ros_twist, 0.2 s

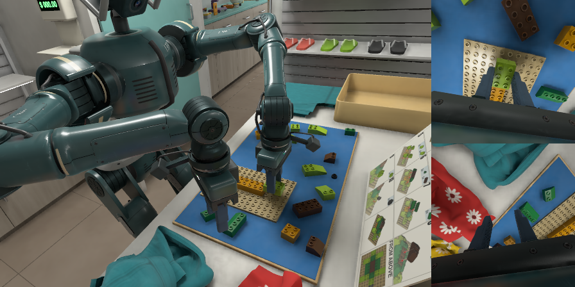R 449 -254 143, 1 0 -100, -79 61 0, 40. L 483 -32 62, 0 0 -100, -2 -100 0, 30. Base. Camera 668 -559 543, -47 70 -53, 86 51 -9

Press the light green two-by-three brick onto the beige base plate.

right_twist: {linear: {x: 0.000, y: 0.000, z: 0.000}, angular: {x: 0.00, y: 0.00, z: 0.00}}
right_gripper: {position: 0.040}
left_twist: {linear: {x: -0.004, y: -0.001, z: -0.006}, angular: {x: -0.01, y: -0.02, z: 0.02}}
left_gripper: {position: 0.000}
cmd_vel: {linear: {x: 0.000, y: 0.000}, angular: {z: 0.00}}
